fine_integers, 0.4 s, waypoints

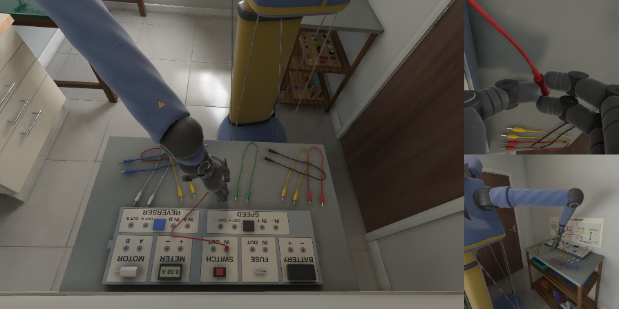R 645 -384 58, -12 36 -93, -99 6 15, 0, tips 0 -13 159, 15 11 161, -15 5 157. Base. Camera 961 -482 793, -49 17 -86, 21 97 8
64535,-38432,5775,-19818,21729,5297,0,0,-1274,15906,1517,1110,16112,-1517,483,15743,0,0,0

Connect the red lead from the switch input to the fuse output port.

60806,-33554,11606,-21626,18855,2865,0,0,-729,15557,1517,410,15712,-1517,595,15855,1,-4,1
